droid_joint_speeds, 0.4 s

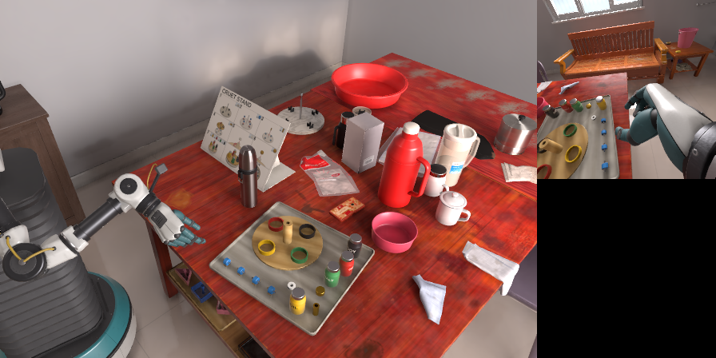R joints 8 49 107 -1 -84 121, 489 -564 269, 68 -14 -72, -16 -99 4, 26, tips 15 19 124, 15 75 125, 6 44 74, -10 40 66, -22 39 59. Torso joints 341. Base. Camera 243 -1341 1124, 40 66 -64, 85 -52 0

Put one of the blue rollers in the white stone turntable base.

[-0.06, -0.31, -0.39, -0.04, 0.75, -0.39, 0.74, 0.000, 0.000, 0.000, 0.000, 0.000, 0.000, 0.000, 0.000, 0.000, 0.000, 0.000, 0.000, 0.000, 0.000, 0.000, 0.000, 0.000, 0.000, 0.000]
